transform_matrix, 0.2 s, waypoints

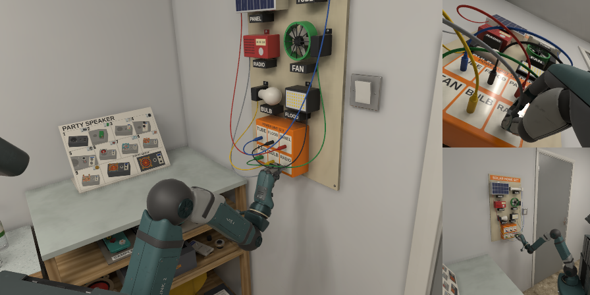R 629 -223 983, 93 -36 9, -10 -1 100, 0, tips 16 40 124, 16 59 125, 7 45 63. Base. Camera -366 -377 1454, 88 30 -36, 30 -95 -7
matrix: 0.357 -0.096 0.929 0.629 0.933 -0.005 -0.359 -0.223 0.039 0.995 0.088 0.983; gripper: 0.000; thumb: 0.016 0.040 0.124; index: 0.016 0.059 0.125; middle: 0.007 0.045 0.063
base: 0.000 0.000 0.000

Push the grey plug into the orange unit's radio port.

matrix: 0.357 -0.089 0.930 0.633 0.933 -0.004 -0.359 -0.228 0.036 0.996 0.082 0.981; thumb: 0.021 0.077 0.101; index: 0.024 0.021 0.102
base: 0.000 0.000 -0.001
